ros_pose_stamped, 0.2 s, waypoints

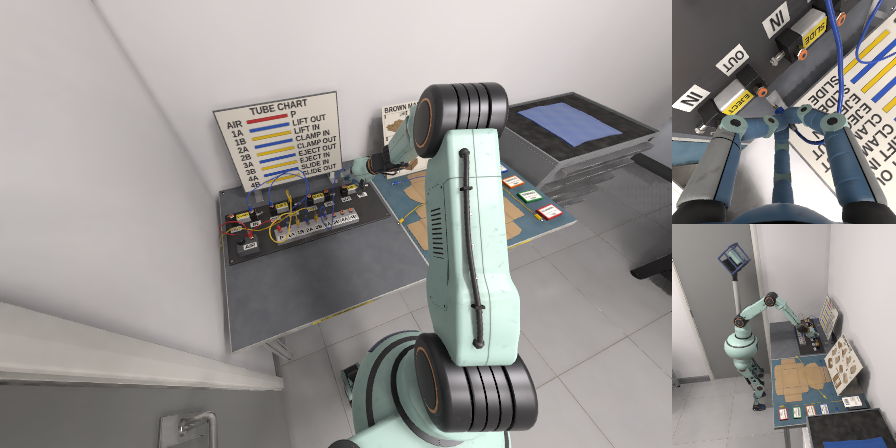R 668 -89 110, 62 37 -70, 60 35 72, 0, tips 0 -3 139, 10 2 143, -10 2 143. Base. Head -20 53. Camera 38 185 709, 56 -21 -80, -34 -94 0
pose: {position: {x: 0.6679, y: -0.0889, z: 0.1104}, orientation: {x: 0.459, y: 0.799, z: 0.338, w: 0.191}}
gripper: {position: 0.0000}
thumb: {thumb_x: 0.0000, thumb_y: -0.0034, thumb_z: 0.1394}
index: {index_x: 0.0103, index_y: 0.0020, index_z: 0.1432}
middle: {middle_x: -0.0098, middle_y: 0.0022, middle_z: 0.1431}
base: {forward: 0.0000, left: 0.0000, turn_left: 0.000}
head: {pan: -0.350, tilt: 0.926}

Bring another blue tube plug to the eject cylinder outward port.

pose: {position: {x: 0.6677, y: -0.0890, z: 0.1089}, orientation: {x: 0.460, y: 0.799, z: 0.338, w: 0.191}}
gripper: {position: 0.0259}
thumb: {thumb_x: 0.0000, thumb_y: 0.0129, thumb_z: 0.1269}
index: {index_x: -0.0218, index_y: -0.0126, index_z: 0.1142}
middle: {middle_x: 0.0220, middle_y: -0.0126, middle_z: 0.1139}
base: {forward: 0.0001, left: 0.0000, turn_left: 0.000}
